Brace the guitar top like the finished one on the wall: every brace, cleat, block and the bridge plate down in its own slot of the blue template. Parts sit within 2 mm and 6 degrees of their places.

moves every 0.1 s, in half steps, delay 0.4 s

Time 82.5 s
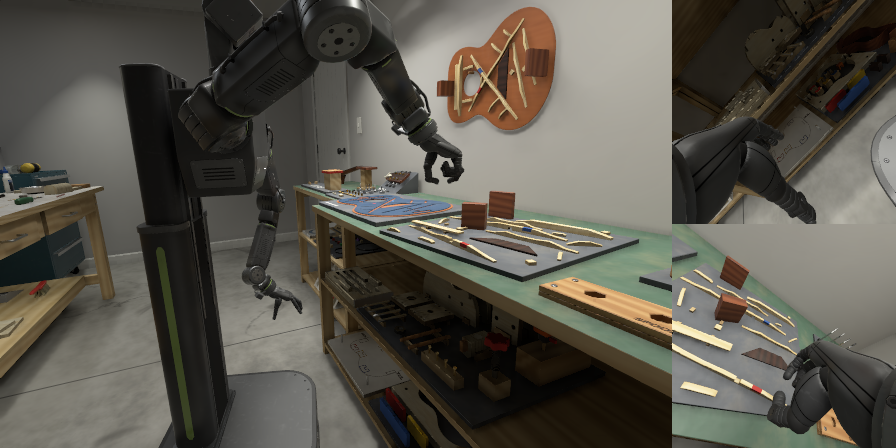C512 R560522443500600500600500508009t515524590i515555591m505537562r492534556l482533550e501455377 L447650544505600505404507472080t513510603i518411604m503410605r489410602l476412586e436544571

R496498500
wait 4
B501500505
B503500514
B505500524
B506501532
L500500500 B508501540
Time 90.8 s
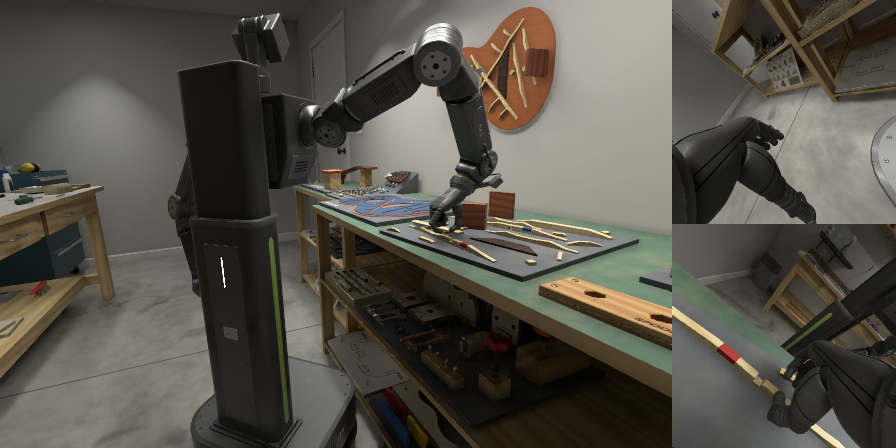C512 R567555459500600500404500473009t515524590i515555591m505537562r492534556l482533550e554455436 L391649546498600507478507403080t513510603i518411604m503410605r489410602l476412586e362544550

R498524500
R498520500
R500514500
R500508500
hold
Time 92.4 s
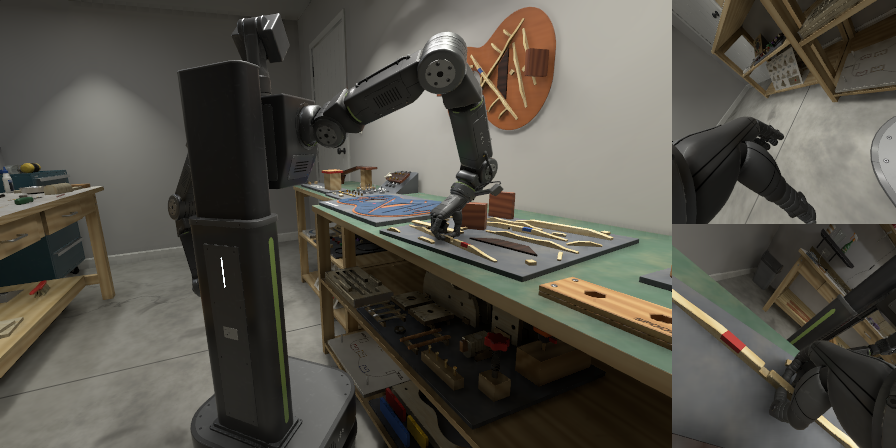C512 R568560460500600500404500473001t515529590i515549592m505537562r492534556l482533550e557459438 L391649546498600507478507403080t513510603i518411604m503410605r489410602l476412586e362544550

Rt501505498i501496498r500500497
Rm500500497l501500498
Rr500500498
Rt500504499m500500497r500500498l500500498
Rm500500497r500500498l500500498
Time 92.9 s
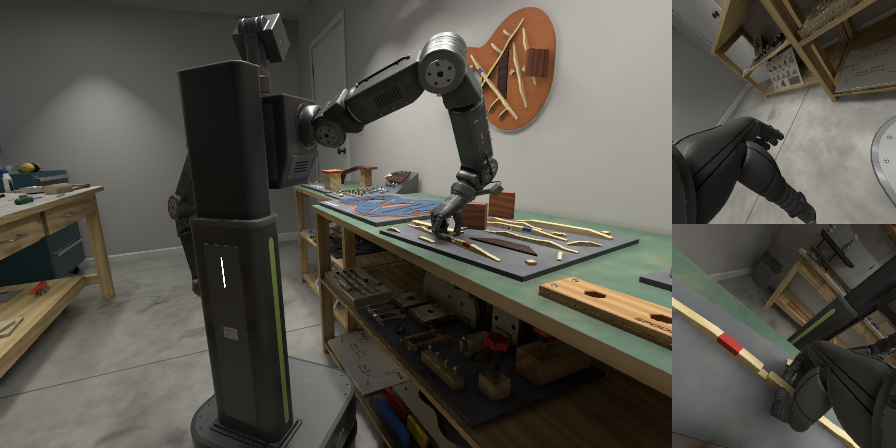C512 R569560460500600500404500473000t515529590i515547592m505537560r492534554l482533548e557459438 L391649546498600507478507403080t513510603i518411604m503410605r489410602l476412586e362544550

hold
R498496500
R498478500m500501499r500501498l500501499
R498456502
R497426514500506500500e472454494
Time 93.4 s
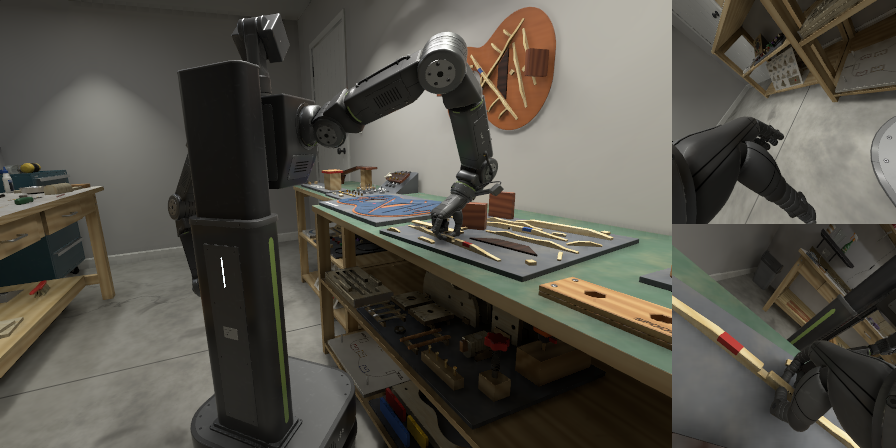C512 R569560460500600500404500473000t515529590i516547592m505537556r492534551l482533546e557459438 L391649546498600507478507403080t513510603i518411604m503410605r489410602l476412586e362544550

R495408532498514500500e472442504
R494420574498532500500r499501499l500501499e487460511
R490448616500548500500e507492515
R490478644502562500500e526520520
R489498656502568500500e536540521
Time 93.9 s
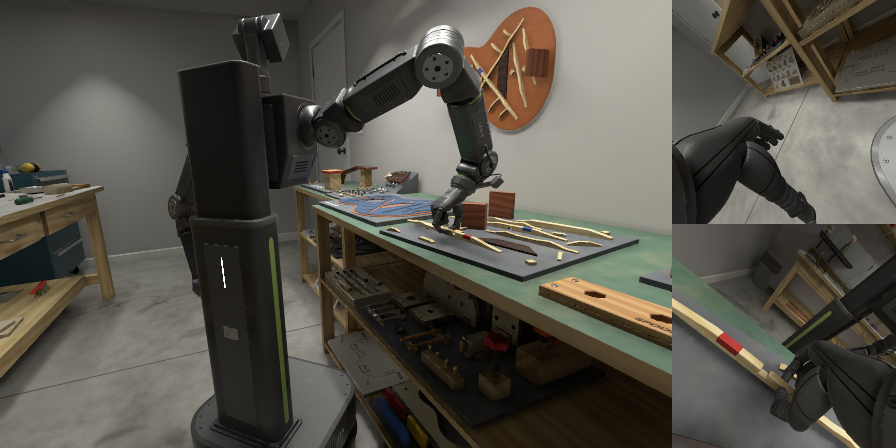C512 R569553460500600501403500474000t515529590i516547592m505538554r492534549l482534544e554455437 L391649546498600507478507403080t513510603i518411604m503410605r489410602l476412586e362544550

R489508660502570500500e540552521
R487510661502570500500
R487512661504570500500
R487512661504570500500
R488512664504570500500
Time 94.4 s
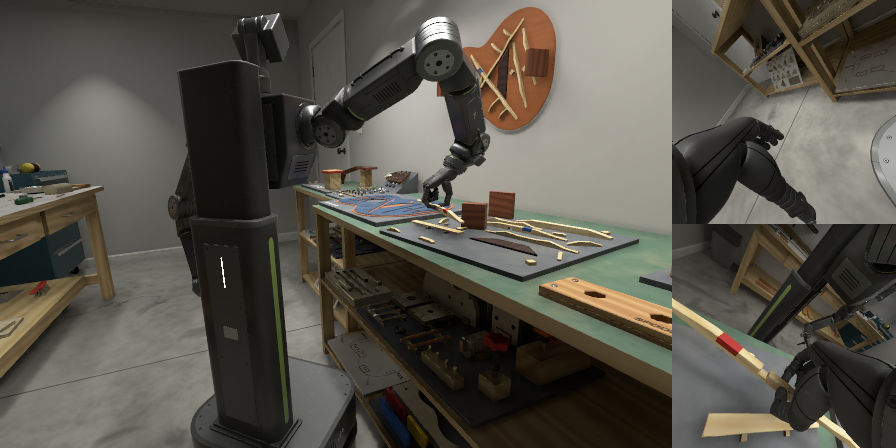C512 R567543483501600499400501507000t515529590i516547592m505538554r491535548l482535543e556453440 L391649546498600507478507403080t513510603i518411604m503410605r489410602l476412586e362544550

R489512662504570500500
R487510661504572500500
R487510661504572500500
R486510663504572500500
R486510663506572500500
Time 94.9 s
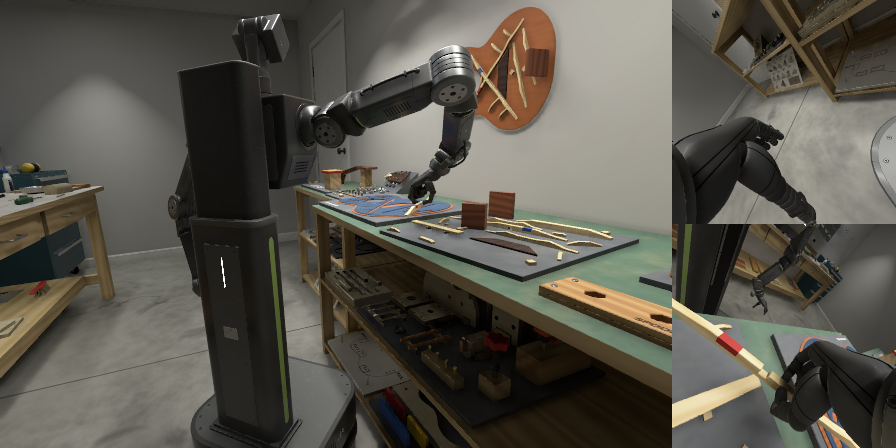C512 R565546517501600499416502554000t515530590i516547592m505538554r491535548l482535543e565466447 L391649547498600507478507403080t513510603i518411604m503410605r489410602l476412586e362544550

R488510666506572499500
R488510666504572498500
R486510665504572496500
R486508663504572496500
R485508655504568496500
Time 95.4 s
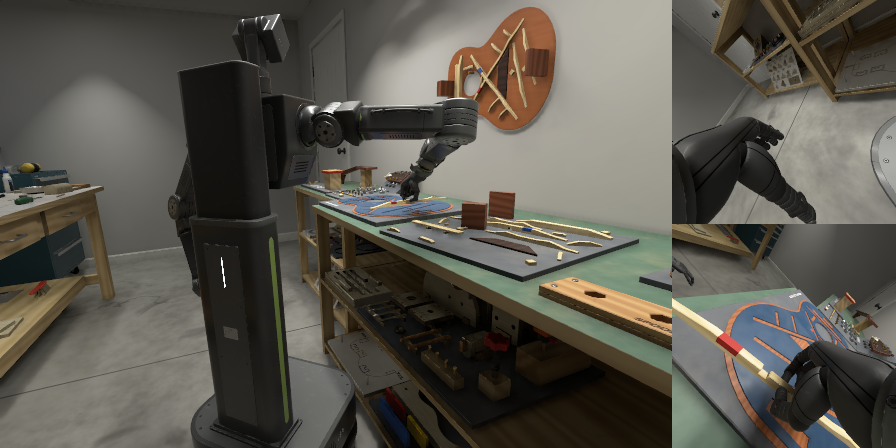C512 R563549550500600498453502588000t515530590i516547592m505538554r491535548l482535543e572491459 L391649547498600507478507403080t513510603i518411604m503410605r489410602l476412586e362544550

R486508645504564498500
R488510625502554498500
R487512603502546498500
R490516575502534496500
R492520549502522496500
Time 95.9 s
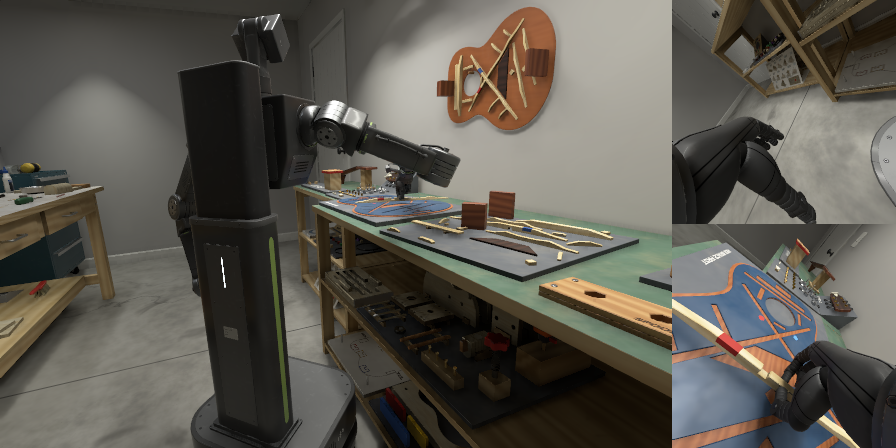C512 R561551584500600499502501600000t514530590i516547592m505538554r491535548l482535543e568516487 L391649547498600507478507403080t513510603i518411604m503410605r489410602l476412586e362544550

R496514526502512498500
R497508512
hold
R498500500
Rt502504498
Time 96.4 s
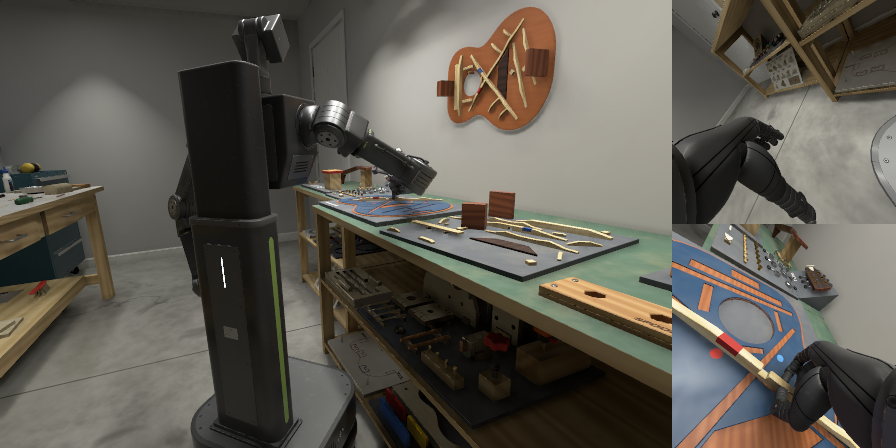C512 R560555605500600499533501595000t514530590i516547592m505538554r491535548l482535543e560522509 L391649547498600507478507403080t513510603i518411604m503410605r489410602l476412586e362544550

hold
hold
hold
R500498496
hold
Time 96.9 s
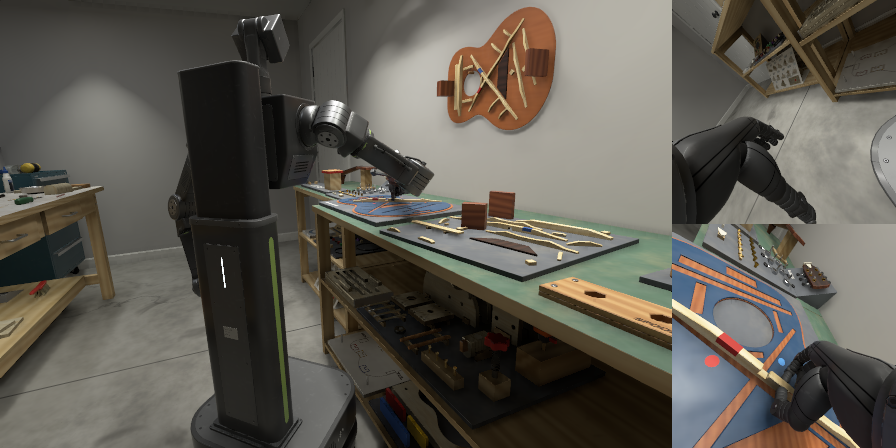C512 R559556606500600500535500594000t515530590i516547592m505538554r491535548l482535543e559523510 L391649547498600507478507403080t513510603i518411604m503410605r489410602l476412586e362544550

hold
hold
hold
hold
hold
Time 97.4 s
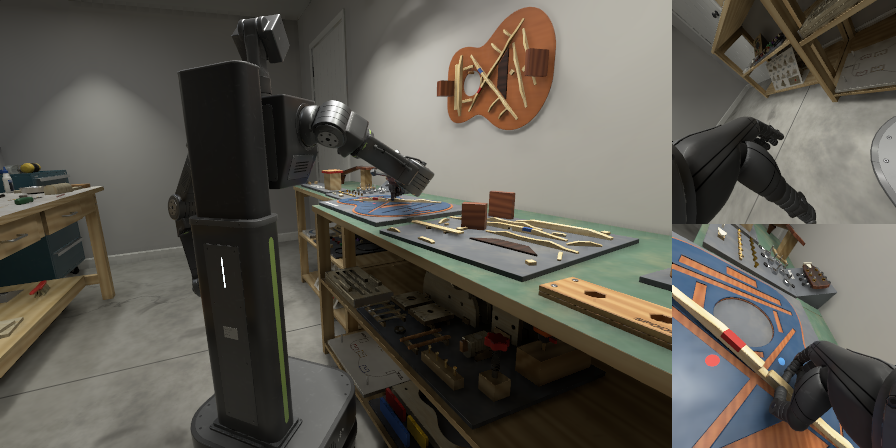C512 R559556606501600500535500594000t516529590i516547592m505538554r491535548l482535543e559523510 L391649547498600507478507403080t513510603i518411604m503410605r489410602l476412586e362544550

R496500496500494498500
R495500492498490498500
hold
R499500494
R500500496500498500500
R500500498
Rt500503499
hold
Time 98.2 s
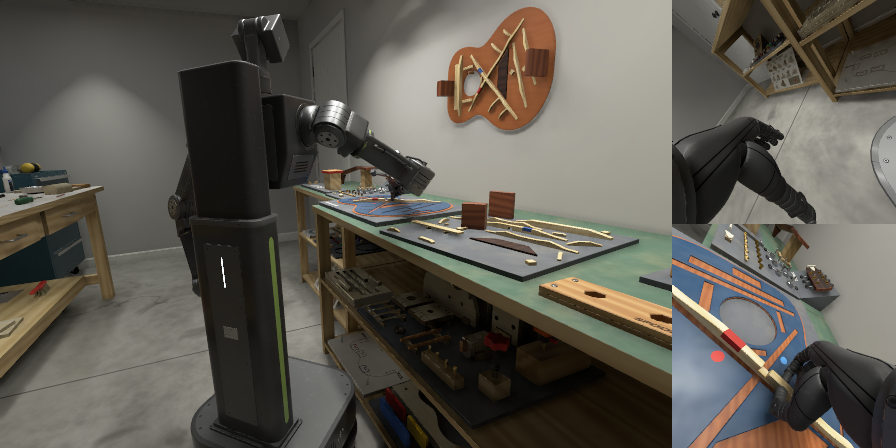C512 R559556605501600499531500595000t516529590i516547592m505538554r491535548l482535543e559523509 L391649547498600507478507403080t513510603i518411604m503410605r489410602l476412586e362544550

hold
hold
hold
hold
hold
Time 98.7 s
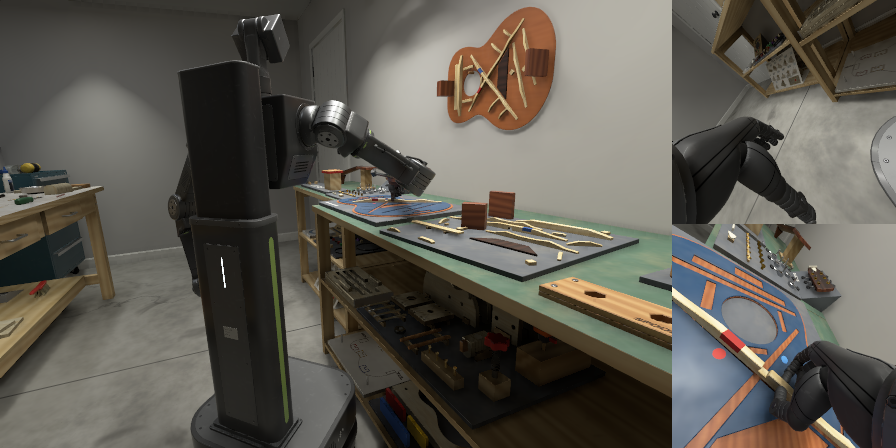C512 R559556605501600499530500595000t516529590i516547592m505538554r491535548l482535543e559523509 L391649547498600507478507403080t513510603i518411604m503410605r489410602l476412586e362544550

hold
hold
R498498498500502500500
R498498498502504500500
hold
R500498498
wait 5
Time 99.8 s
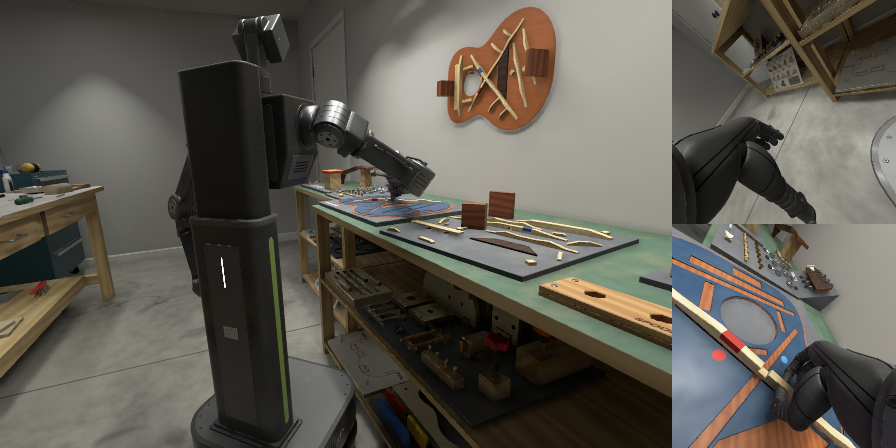C512 R559556605501600500532500595000t516529590i516547592m505538554r491535548l482535543e559523509 L391649547498600507478507403080t513510603i518411604m503410605r489410602l476412586e362544550

hold
hold
hold
hold
hold
R500500498
R500502498
R500506498
R500506498
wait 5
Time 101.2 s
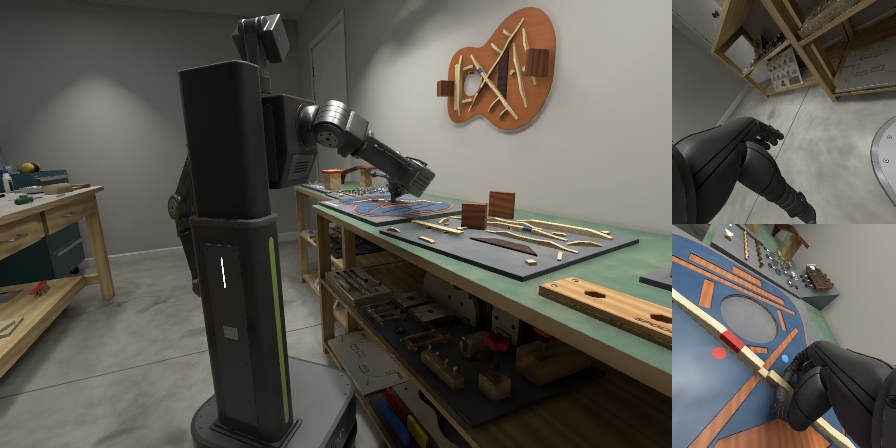C512 R559557605501600500532500595000t516529590i516547592m505538554r491535548l482535543e559524508 L391649547498600507478507403080t513510603i518411604m503410605r489410602l476412586e362544550

hold
Rt499502499i500498499
Rt501500500i500499500
Rt500499500i500501500
Rt500498500i500502500
Rt500498500i500503500
Rt500497500i500503500
Rt500497500i500505500m500500502r500500501l500500501
Rt499498500i499504499m500499504r500498503
Rm500500505r500499505l500498504
Rm500500505l500499503
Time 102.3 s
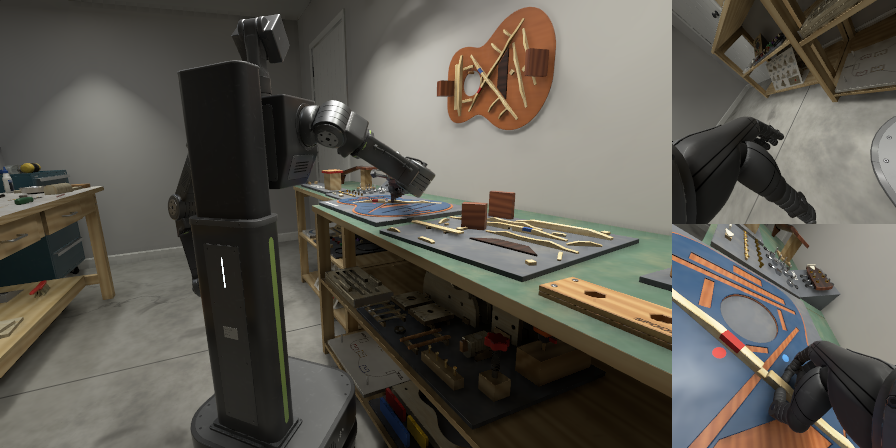C512 R559557605501600500532500595003t515527590i516549592m505538554r491535548l482535543e559524508 L391649547498600507478507403080t513510603i518411604m503410605r489410602l476412586e362544550

Rm500500504r500500502
Rm500499503r500500502l500500501
Rm500500501l501500501
Rm500500501
Rr500500502l501500501
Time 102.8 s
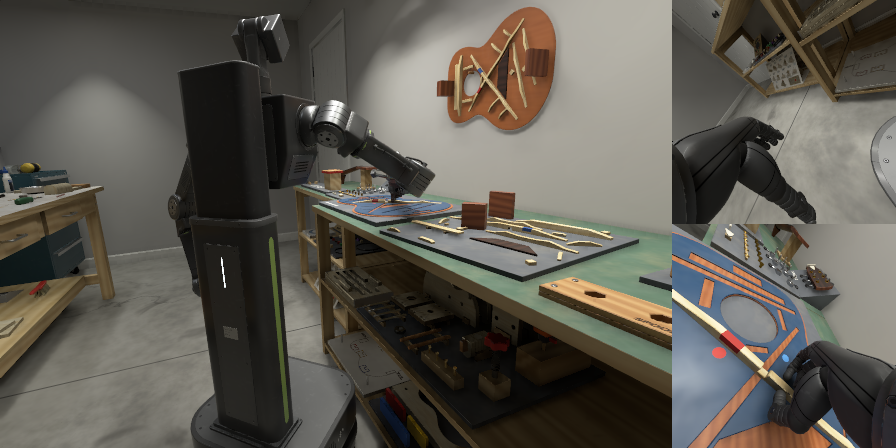C512 R559557605501600500532500595008t515525590i515554591m505537559r491534552l482533547e559524508 L391649547498600507478507403080t513510603i518411604m503410605r489410602l476412586e362544550

Rl500500501
Rl500500501
Rl500500501
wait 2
R498480498e506486502
R503462490500502498500
R516452457500506498500
R529454418500512500500e546462428
R542462381500516500500e555454392
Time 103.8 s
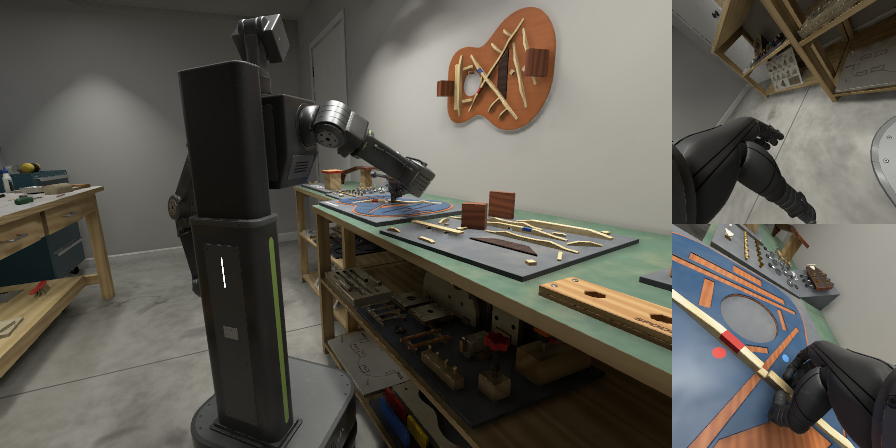C512 R559557605501600500532500595008t515525590i515554591m506537562r491534555l482533549e559524508 L391649547498600507478507403080t513510603i518411604m503410605r489410602l476412586e362544550

R550472362500520502500e553446372
R553478352498522502500
R553480350498522502500
R553480350498522502500
R553480350498522500500
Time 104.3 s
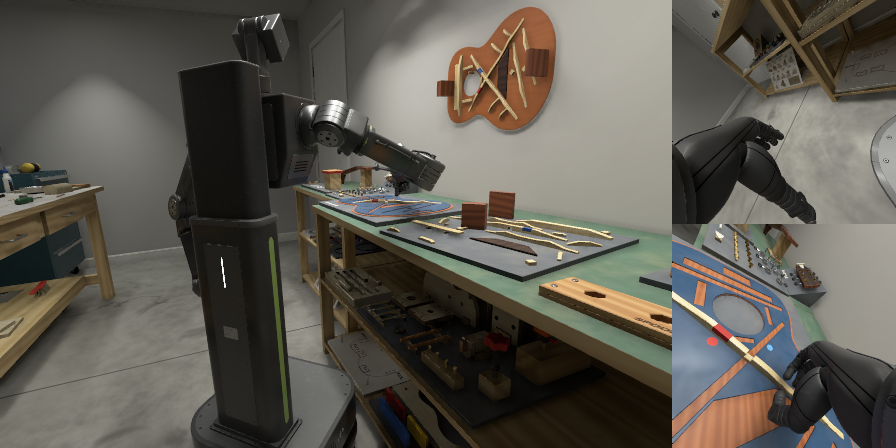C512 R563549594502600500537499593008t515525590i515554591m506537562r491534555l482533549e566517498 L391650547498600507478507403080t513510603i518411604m503410605r489410602l476412586e362544550

R553480350498522500500
R553480350500522500500
R553480350500522502500
R551480350500522502500e442322421
R551480350498522502500
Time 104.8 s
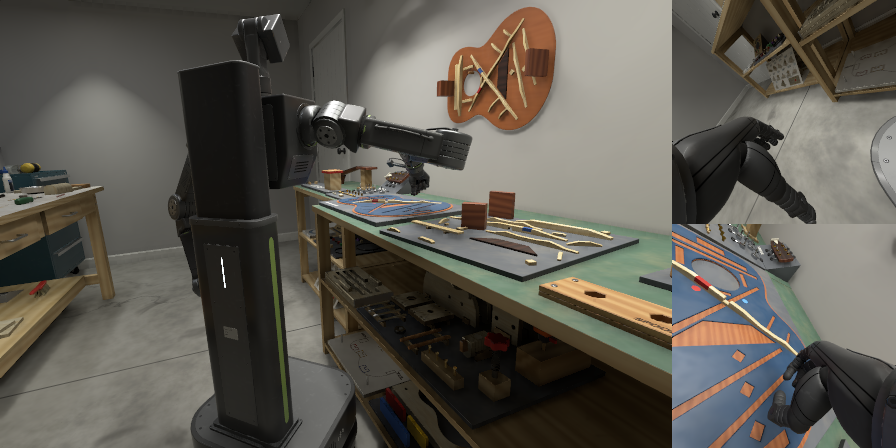C512 R575545563502600500552499586008t515525590i515554591m506537562r491534555l482533549e573500468 L391649547498600507478507403080t513510603i518411604m503410605r489410602l476412586e362544550

R553480350498524502500
R555480350498524502500
R555480350500524500500
R555480350500522500500
R553482350500522500500
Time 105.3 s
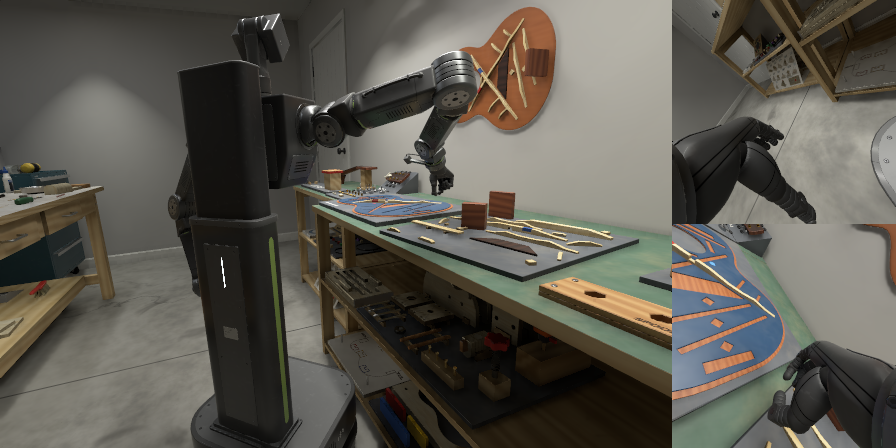C512 R586542532502600500565499576008t515525590i515554591m506537562r491534555l482533549e564463447 L391649547498600507478507403080t513510603i518411604m503410605r489410602l476412586e362544550

R553482352498522500500
R553480352498522500500
R554480352498522500500
R554482352500524500500
R554490354500524500500
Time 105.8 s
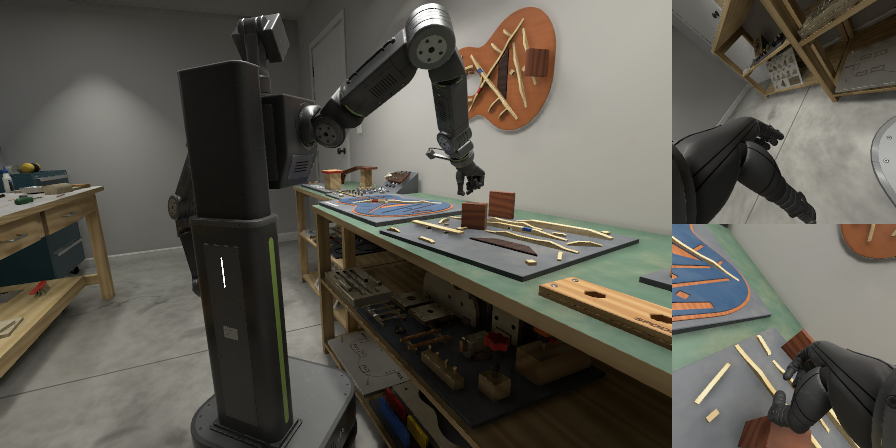C512 R598538500501600501576499565008t515525590i515554591m506537562r491534556l482533549e549445438 L391649546498600507478507403080t513510603i518411604m503410605r489410602l476412586e362544550

R552502358498522500500
R544532381498518500500
R532564410498512500500
R518586447498508500500
R508590477
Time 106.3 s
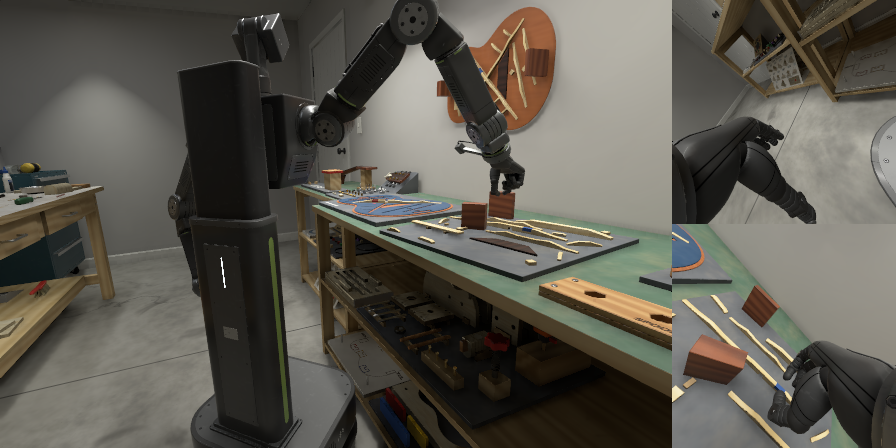C512 R609535468500600501586499551008t515525590i515554591m506537562r491534556l482533549e544434444 L391649547498600507478507403080t513510603i518411604m503410605r489410602l476412586e362544550

R500576496
R498558504
R498532506
hold
hold
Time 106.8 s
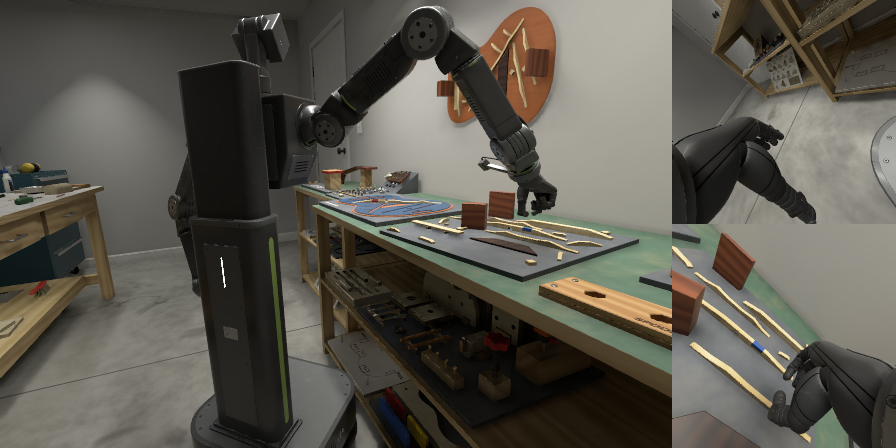C512 R616547450500600500590500543008t515525590i515554591m506537562r491534556l482533549e550445439 L391649546498600507478507403080t513510603i518411604m503410605r489410602l476412586e362544550

R498500502
hold
hold
hold
hold
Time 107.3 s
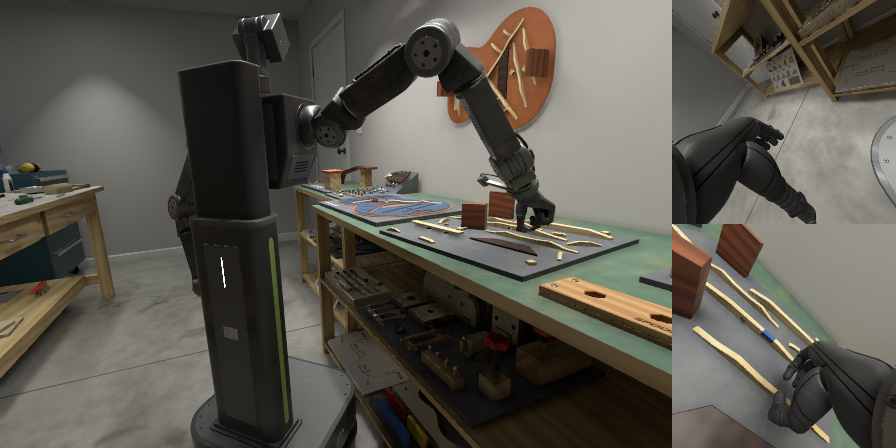C512 R616554451500600500590500543008t515525590i515554591m506537562r491534555l482533549e551452434 L391649546498600507478507403080t513510603i518411604m503410605r489410602l476412586e362544550

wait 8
R498502504
R496506506
R496512506
R496516504
R498520502
R500522500
R500520500
R500516500
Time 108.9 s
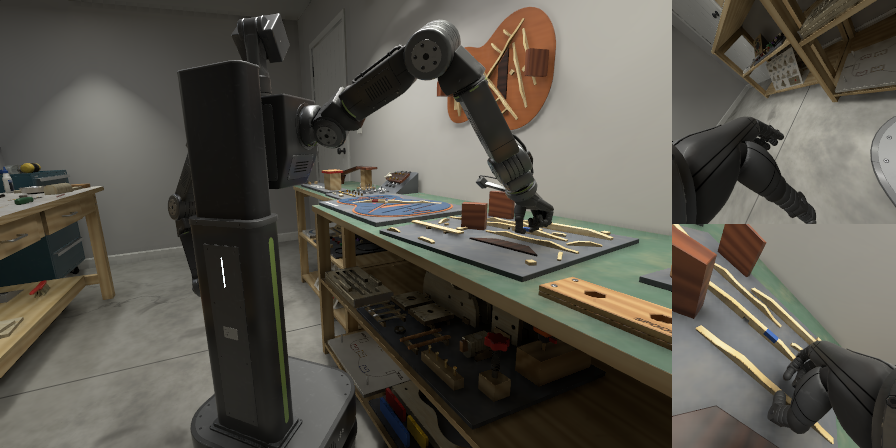C512 R615556451500600500590500543008t515525590i515554591m506537562r491534556l482533549e550453433 L391649546498600507478507403080t513510603i518411604m503410605r489410602l476412586e362544550

R498508500
hold
hold
hold
Rt500504500i500496500
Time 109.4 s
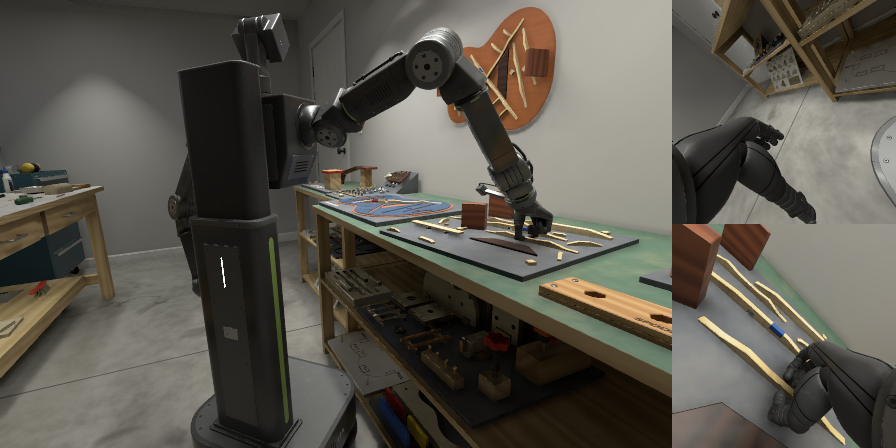C512 R616560451500600500590500543008t515525590i515554591m506537562r491534555l482533549e551458431 L391649546498600507478507403080t513510603i518411604m503410605r489410602l476412586e362544550

hold
Rt500504500i501496500
Ri501495500
hold
Rt500502500i500495500
Rt500498500i500499500
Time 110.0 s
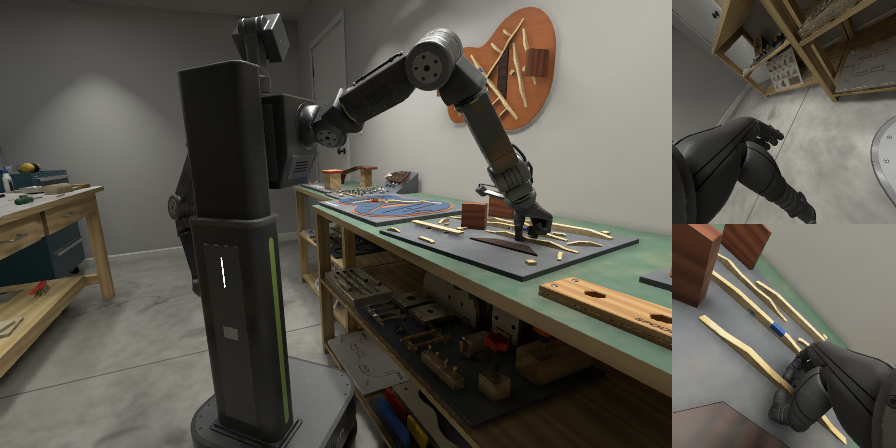C512 R615561451500600500590500543004t515527590i515552591m506537562r491534556l482533549e550459430 L391649546498600507478507403080t513510603i518411604m503410605r489410602l476412586e362544550

Rt500501499i500498499m500500499r500500499
Rt501503498i501497498m500500497r500500497l500500498
hold
Rt501504498i501496498m500500497l501500498
Rt500504499m500500497r500500498l501501498
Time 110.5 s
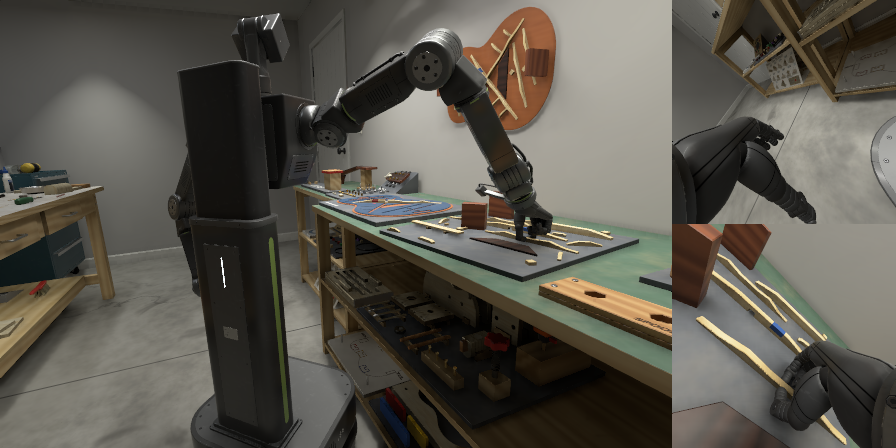C512 R615560451500600500590500543001t515529591i515547592m506537562r491534555l482533549e550459430 L391649546498600507478507403080t513510603i518411604m503410605r489410602l476412586e362544550

Rr500500498
Rm500500497r500500498l500500498
Rr500500498l500500498
Rm500500498r500501498
R498496502
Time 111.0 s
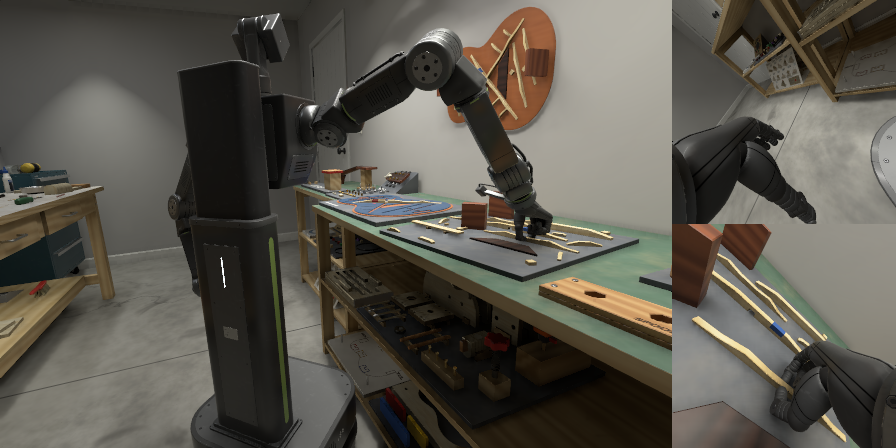C512 R615561451500600500590500543000t515530589i516546591m506537558r491534552l482534547e550459430 L391649546498600507478507403080t513510603i518411604m503410605r489410602l476412586e362544550

R498478500
R498454500
R498418500m500500499r500501499l500501499
R495394510502498498500
R480394545500484500500
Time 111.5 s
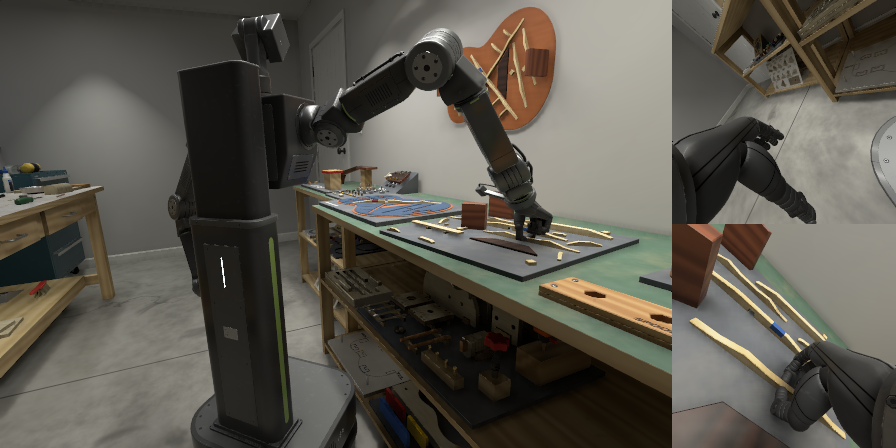C512 R615560451500600500590500543000t515530590i516547591m506537555r492535549l482534544e550459430 L391649546498600507478507403080t513510603i518411604m503410605r489410602l476412586e362544550

R461414585500466500500
R446446620500450500500
R438474637500442500500
R434492643502438500500
R434502645502438502500
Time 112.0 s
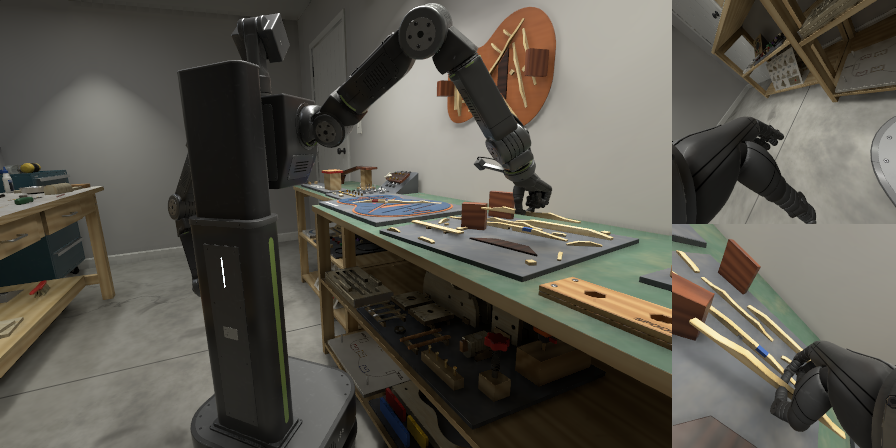C512 R614542455501600500588499547000t515530590i516547591m506537554r492535548l482535544e548443439 L391649546498600507478507403080t513510603i518411604m503410605r489410602l476412586e362544550

R434504647502436502500
R434504647500436500500
R432504647500436500500
R432506647502436500500
R432506647502438500500
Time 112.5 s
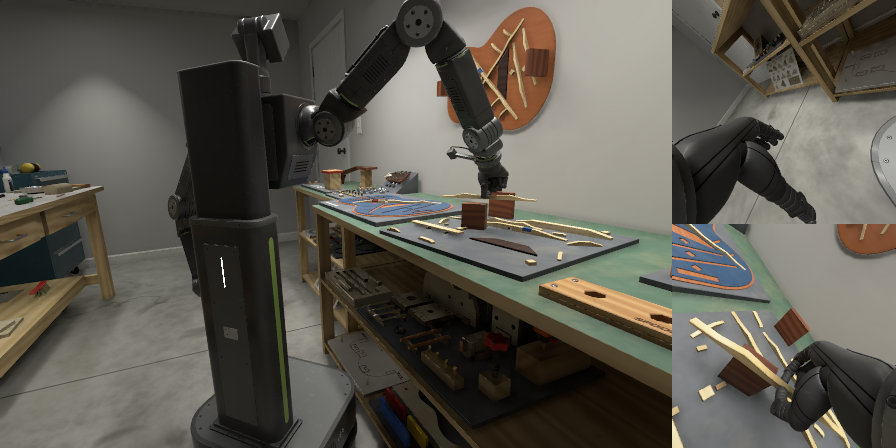C512 R601538484501600499562500579000t515530590i516547591m506537554r492536548l482535544e547435446 L391649546498600507478507403080t513510603i518411604m503410605r489410602l476412586e362544550

R434504647502438500500
R434504647502438500500
R434504647502436500500
R434504647502438500500
R434502647502438500500
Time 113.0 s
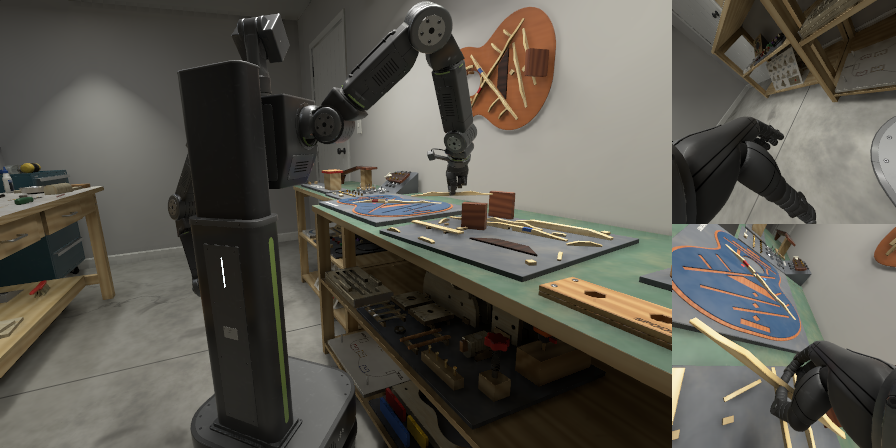C512 R587539515501600499520501598000t515530590i516547591m506537554r492536548l482535544e554435459 L391649547498600507478507403080t513510603i518411604m503410605r489410602l476412586e362544550

R432504647504438502500e514526622
R432510647504438502500e515542610
R436522637504442500500e520560598
R446536620504448500500e523574584
R463554585504464500500e529582559
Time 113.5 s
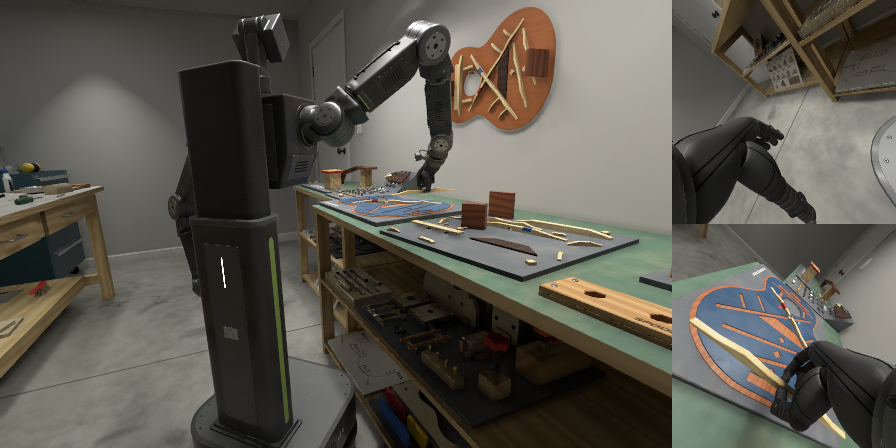C512 R573540546501600499475502597000t515530590i516547591m506537554r492536548l482535544e560436483 L391649547498600507478507403080t513510603i518411604m503410605r489410602l476412586e362544550

R480566550504478500500e529580537
R494564524e524568520
R501552508e517550509
R502532502e512532503
hold
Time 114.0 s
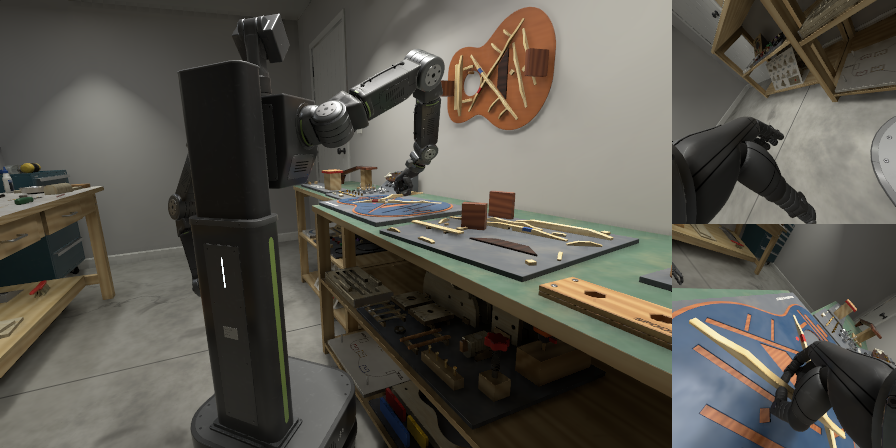C512 R561548571501600499441501581000t515530590i516547591m506537554r492536548l482535544e563448505 L391649547498600507478507403080t513510603i518411604m503410605r489410602l476412586e362544550

R500502498
hold
hold
hold
hold
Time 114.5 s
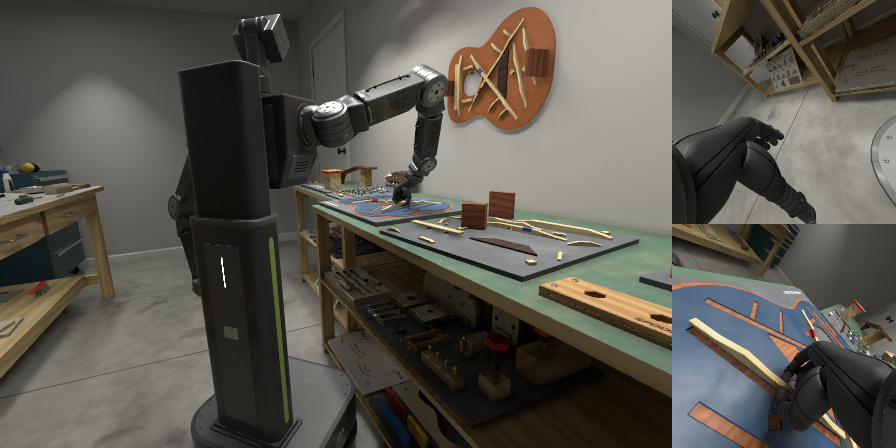C512 R561557573501600500439500579000t515530590i516547591m506537554r492536548l482535544e567458508 L391649547498600507478507403080t513510603i518411604m503410605r489410602l476412586e362544550

R500498498
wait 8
R504500496500502498500
R508502497500504498500
R506502497
R504504498
R500502498
hold
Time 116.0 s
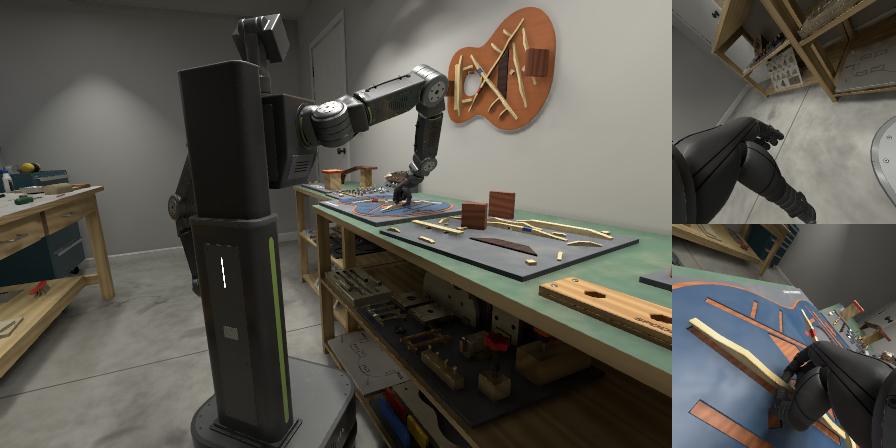C512 R562557573501600501439500579000t515530590i516547591m506537554r492536548l482535544e567458507 L391649547498600507478507403080t513510603i518411604m503410605r489410602l476412586e362544550

hold
Rt501503499i500496498
hold
hold
hold
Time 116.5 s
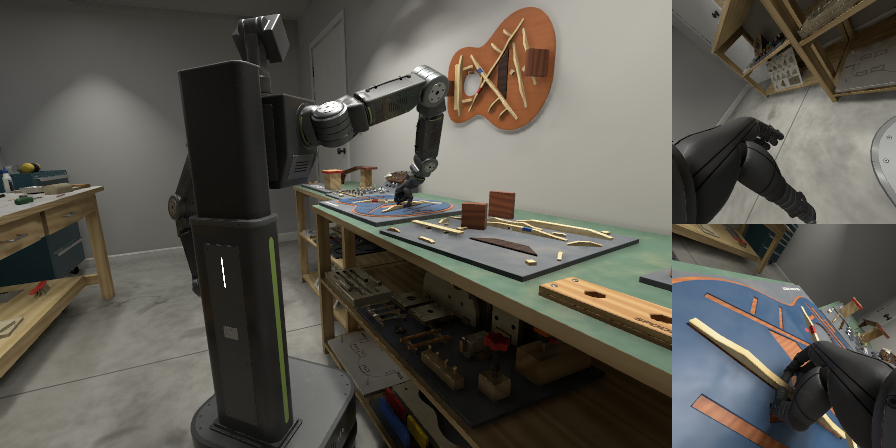C512 R563557572501600501440500580000t515530590i516547591m506537554r492536548l482535544e567458507 L391649547498600507478507403080t513510603i518411604m503410605r489410602l476412586e362544550

hold
hold
R498500498500494502500
R498500498500488502500
hold
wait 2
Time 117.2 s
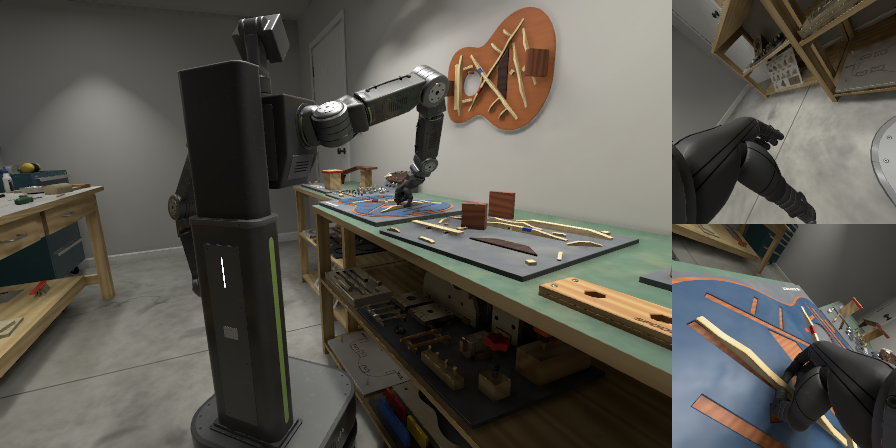C512 R563557572502600501440500580000t515530590i516547591m506537554r492536548l482535544e567458507 L391649547498600507478507403080t513510603i518411604m503410605r489410602l476412586e362544550

R500498498500498500500
hold
hold
R498498500
hold
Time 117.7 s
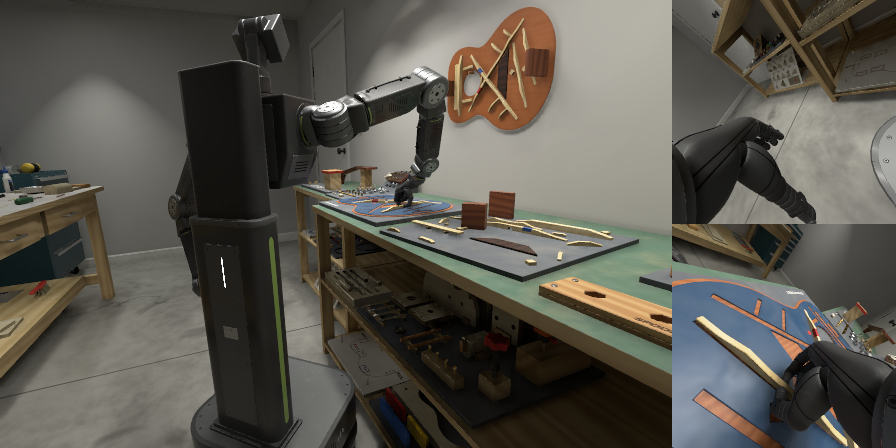C512 R562557572501600501436500577000t515530590i516547591m506537554r492536548l482535544e567459508 L391649547498600507478507403080t513510603i518411604m503410605r489410602l476412586e362544550

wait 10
R500500498498498502500
R500502498
R498506498
R498504500500500500500
hold
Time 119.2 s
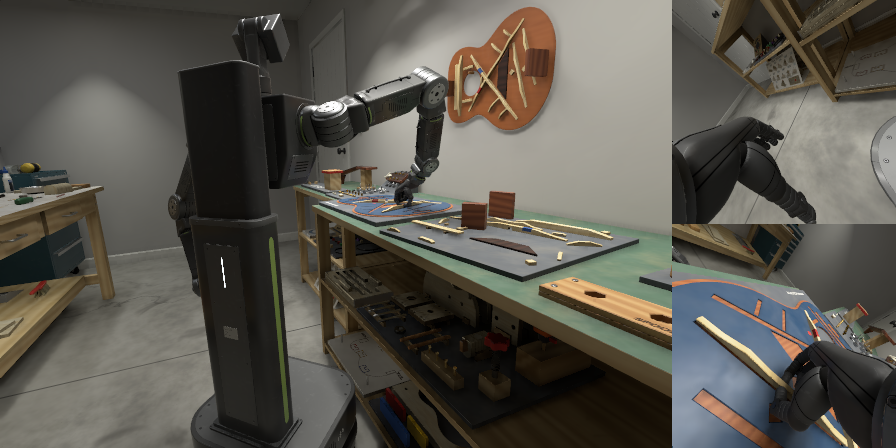C512 R562557572501600500436500576000t515530590i516547591m506537554r492536548l482535544e567459508 L391649547498600507478507403080t513510603i518411604m503410605r489410602l476412586e362544550

hold
hold
hold
R498500498
R498502498
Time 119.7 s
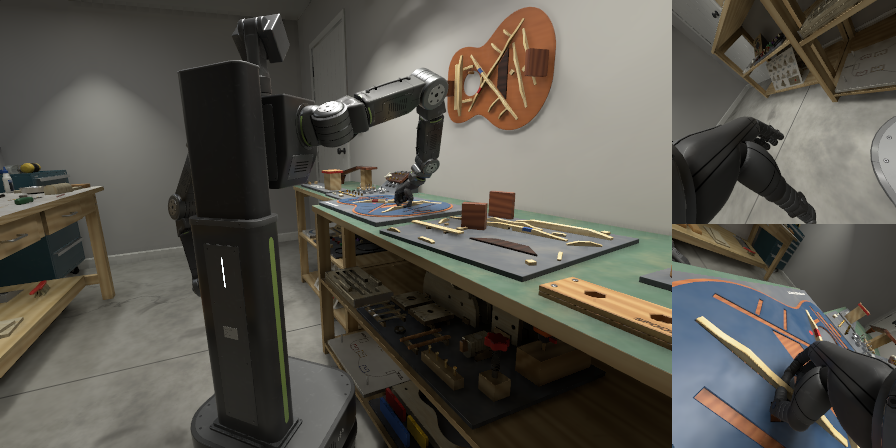C512 R562558572500600500435500576000t515529590i516546591m506537554r492536548l482535544e567460509 L391649547498600507478507403080t513510603i518411604m503410605r489410602l476412586e362544550

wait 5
Rt500502499i500498499
Rt500501500i500499500
Rt500499500i500501500
Rt500498500i500502500
Rt500497500i500503500
Rt500497500i499504500
Rt500496500i499504500
Rt500496501i499504501
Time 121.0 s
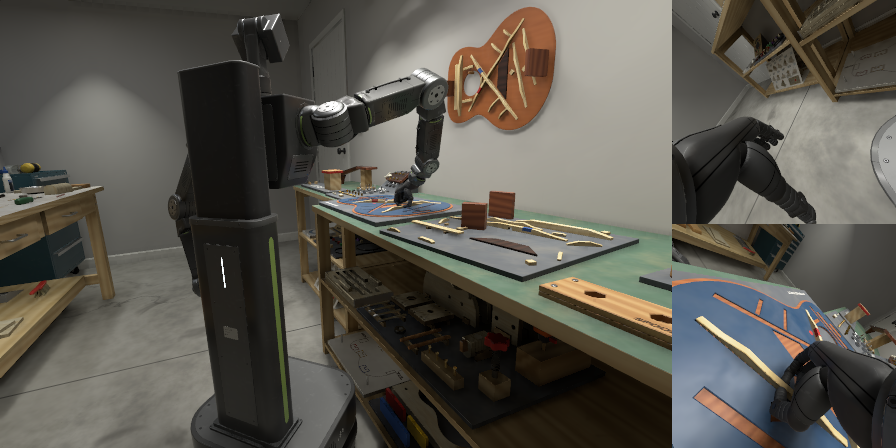C512 R562558572500600500435500576000t515529590i516546591m506537554r492536548l482535544e567460509 L391649547498600507478507403080t513510603i518411604m503410605r489410602l476412586e362544550

Ri499503501
Rt500497501i499503501
hold
Ri499502501
Rt500499500i500501501m500500508r500498507l501498507
